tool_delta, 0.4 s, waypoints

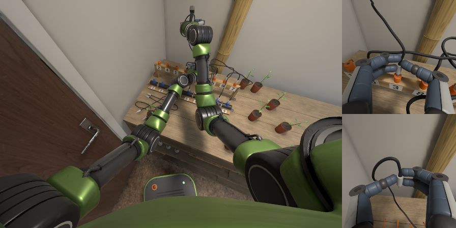R 125 355 776, 31 21 93, 95 -11 -30, 5, tips 0 -11 128, 12 11 130, -12 12 130. L 162 563 689, 20 24 95, 98 0 -21, 2, tips 0 12 129, 12 -4 131, -12 -10 130. Base. Camera 1608, 0 86 51, 100 0 0

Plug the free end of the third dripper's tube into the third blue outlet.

R500500500500499500495t500510494i500492496m500491496 L471502508500500500498t500497498i500503498m500502499 B500500500
